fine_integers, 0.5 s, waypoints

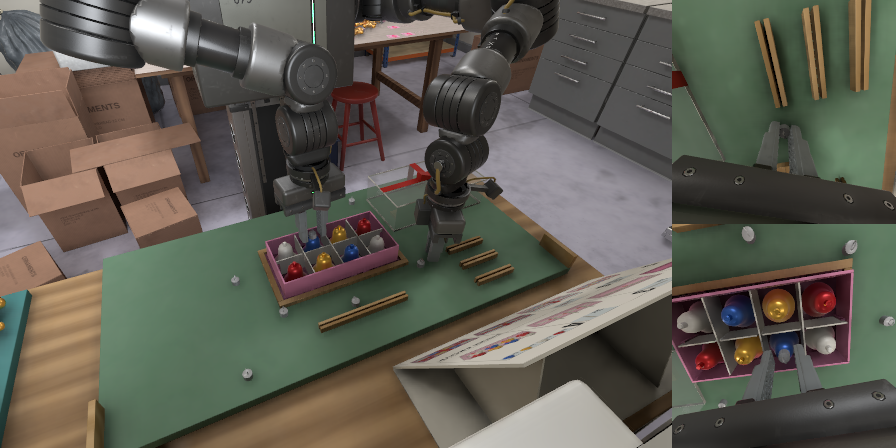R 473 -57 77, 0 0 -100, 11 -99 0, 26. L 566 150 33, 0 0 -100, 92 -40 0, 13. Base. Camera 963 -211 540, -70 29 -66, 38 93 0
47333,-5703,7705,-31361,-1804,6,2597,56559,14956,3295,26272,17202,-101,1306,0,0,0

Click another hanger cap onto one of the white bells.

47878,-7008,11705,-31344,-1863,14,2597,55040,11256,7295,27047,15902,16,42,-55,1,-5
